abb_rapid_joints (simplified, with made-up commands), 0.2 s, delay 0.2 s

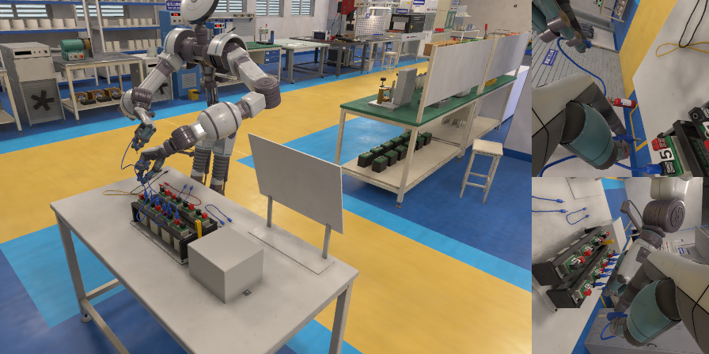R joints 55 6 -58 97 29 -60 -33, 682 270 309, 68 5 -74, 0 100 7, 0, tips 22 43 153, 25 70 155, 9 56 78. L joints 72 65 -84 84 133 -29 -113, 761 406 220, 64 -1 -77, -10 99 -10, 0, tips 21 -43 153, 24 -70 155, 9 -56 78. Torso joints 569. Base. Camera 1538 1655 920, -71 -55 -44, -62 78 3
T_ROB_R: MoveAbsJ [55.2,6.1,-58.0,96.8,29.1,-60.5,-33.4], v10, fine, tool0;
T_ROB_R: g_MoveTo 0.0;
T_ROB_R: Set_thumb [21.9,42.9,153.0];
T_ROB_R: Set_index [24.8,70.2,154.9];
T_ROB_R: Set_middle [8.9,56.2,78.3];
T_ROB_L: MoveAbsJ [72.1,65.5,-84.0,84.1,132.9,-29.2,-112.8], v10, fine, tool0;
T_ROB_L: g_MoveTo 0.0;
T_ROB_L: Set_thumb [20.9,-42.9,153.0];
T_ROB_L: Set_index [24.3,-70.1,154.9];
T_ROB_L: Set_middle [8.6,-56.0,78.4];
Set_torso [569.2];
Set_base [0.0,0.0,0.0];

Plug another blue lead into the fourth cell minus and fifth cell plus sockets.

T_ROB_R: MoveAbsJ [53.8,4.0,-59.2,92.8,24.9,-58.1,-32.1], v80, fine, tool0;
T_ROB_R: Set_thumb [24.0,54.4,149.8];
T_ROB_R: Set_index [26.5,58.7,151.1];
T_ROB_R: Set_middle [8.9,56.2,78.2];
T_ROB_L: MoveAbsJ [70.6,63.5,-83.2,81.5,132.9,-28.6,-113.8], v60, fine, tool0;
T_ROB_L: g_MoveTo 0.3;
T_ROB_L: Set_thumb [23.8,-54.9,149.8];
T_ROB_L: Set_index [25.7,-59.0,151.3];
T_ROB_L: Set_middle [8.6,-56.1,78.2];
